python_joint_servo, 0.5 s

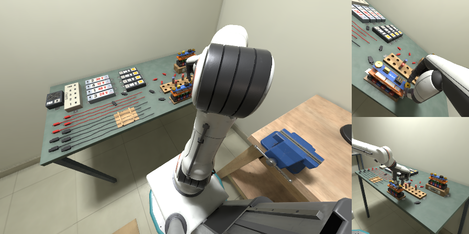R joints 49 2 107 21 60 -85, 492 -318 121, 1 0 -100, 100 2 1, 10, tips 21 43 177, 23 85 179, 9 64 89, -14 61 80, -31 59 72. Torso joints 351. Base. Camera 3 115 589, 50 -32 -80, -54 -84 0
arm.servo_j([0.859, 0.029, 1.863, 0.365, 1.052, -1.482])
arm.gripper.move(0.010)
arm.move_thumb(0.021, 0.043, 0.177)
arm.move_index(0.023, 0.085, 0.179)
arm.move_middle(0.009, 0.064, 0.089)
arm.move_ring(-0.014, 0.061, 0.080)
arm.move_little(-0.031, 0.059, 0.072)
torso.move(0.351)
base.move(0.000, 0.000, 0.000)

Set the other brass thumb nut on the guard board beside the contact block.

arm.servo_j([0.885, -0.004, 1.937, 0.479, 1.000, -1.565])
arm.gripper.move(0.020)
arm.move_thumb(0.021, 0.036, 0.177)
arm.move_index(0.021, 0.095, 0.178)
arm.move_middle(0.009, 0.065, 0.092)
arm.move_ring(-0.014, 0.059, 0.082)
arm.move_little(-0.030, 0.059, 0.073)
